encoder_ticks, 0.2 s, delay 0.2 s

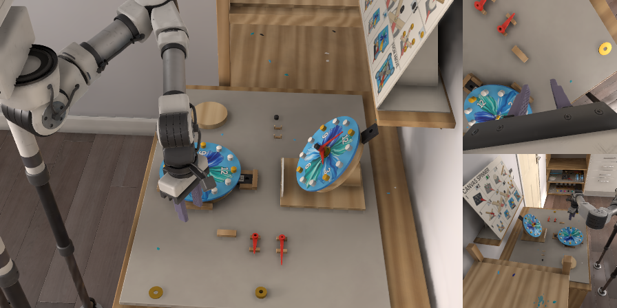R joints -55 103 94 141 89 75 -52, 549 -91 94, 7 -4 -100, -56 -83 0, 42. Torso joints 633. Base. Camera 658 -942 1089, -1 72 -70, 100 1 -1
1423,3215,3115,3657,3062,2902,1451,42,633,0,0,2048

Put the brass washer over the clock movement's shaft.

1655,3216,3123,3631,3039,2919,1250,42,633,0,0,2048
